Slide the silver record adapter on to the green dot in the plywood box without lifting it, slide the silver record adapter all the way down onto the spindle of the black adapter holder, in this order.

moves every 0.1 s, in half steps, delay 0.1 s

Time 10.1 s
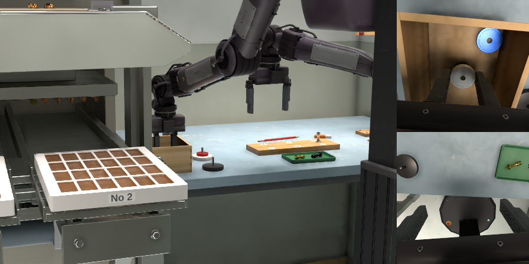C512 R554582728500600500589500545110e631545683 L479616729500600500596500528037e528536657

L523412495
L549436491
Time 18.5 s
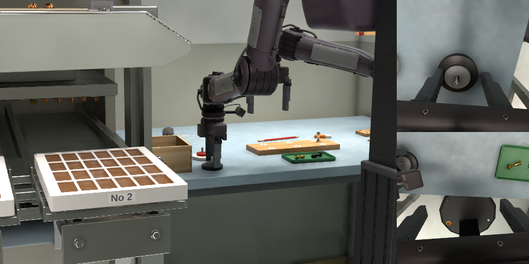C512 R554582728500600500589500545110e631545683 L514622724500600500529500404058e538545639

L502494496
L502482496
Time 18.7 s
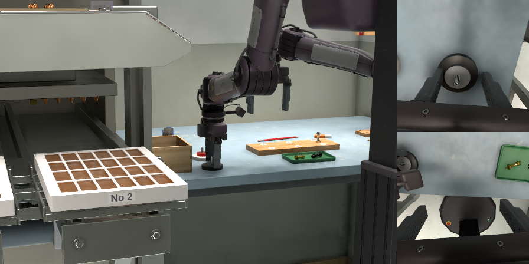C512 R554582728500600500589500545110e631545683 L514622723500600500529500404058e538545639

L502458499
L502432499
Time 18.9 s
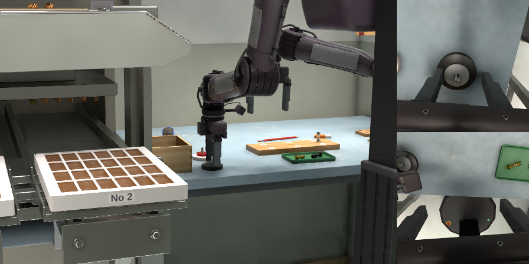C512 R554582728500600500589500545110e631545683 L514619723500600500529500404058e538546638

L502418499
L502414499
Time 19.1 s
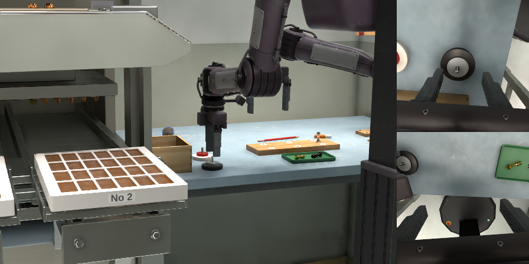C512 R554582728500600500589500545110e631545683 L514611723500600500529500404058e540546637

L502428499
L502452499
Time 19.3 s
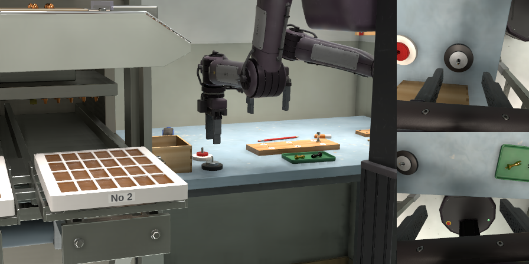C512 R554582728500600500589500545110e631545683 L514601723500600500529500404058e542546637

L502474499
L502488499
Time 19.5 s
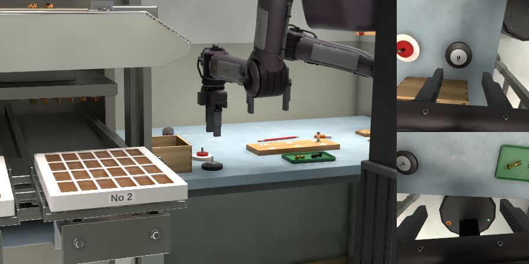C512 R554582728500600500589500545110e631545683 L514597723500600500529500404058e543546638

hold
hold
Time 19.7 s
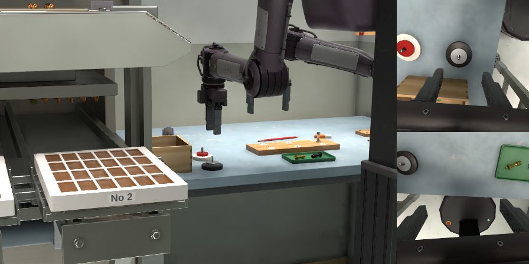C512 R554582728500600500589500545110e631545683 L514597723500600500529500404058e543546638

hold
hold
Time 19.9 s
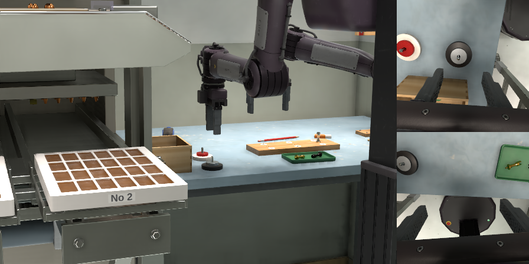C512 R554582728500600500589500545110e631545683 L514597723500600500529500404058e543546638

hold
hold
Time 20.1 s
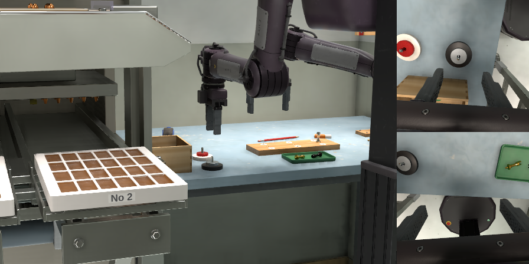C512 R554582728500600500589500545110e631545683 L514597723500600500529500404058e543546638

hold
hold
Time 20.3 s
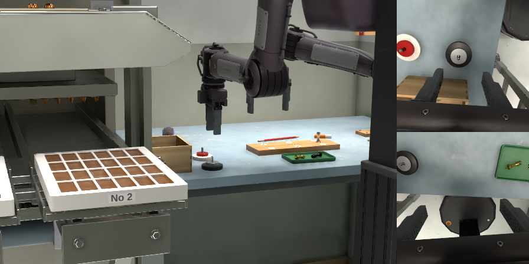C512 R554582728500600500589500545110e631545683 L514597723500600500529500404058e543546638

done
